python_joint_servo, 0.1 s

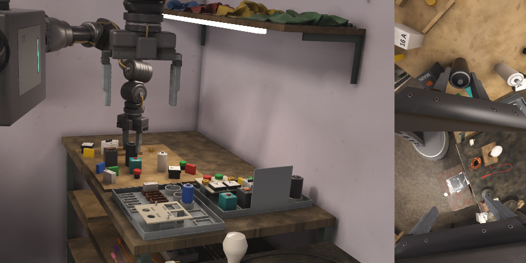R joints 154 46 -148 96 -83 38 -164, 460 -477 448, 0 0 -100, 97 26 0, 110. L joints 93 65 -122 117 -63 -12 19, 382 432 82, 0 0 -100, 86 -50 0, 44. Torso joints 838. Camera 514 -1391 628, 6 97 -25, 100 -4 7
right.servo_j([2.684, 0.796, -2.575, 1.676, -1.446, 0.668, -2.861])
right.gripper.move(0.110)
left.servo_j([1.624, 1.142, -2.134, 2.049, -1.093, -0.208, 0.324])
left.gripper.move(0.044)
torso.move(0.838)

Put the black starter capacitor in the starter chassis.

right.servo_j([2.684, 0.797, -2.575, 1.677, -1.447, 0.668, -2.861])
left.servo_j([1.634, 1.147, -2.131, 2.059, -1.104, -0.205, 0.329])
left.gripper.move(0.032)
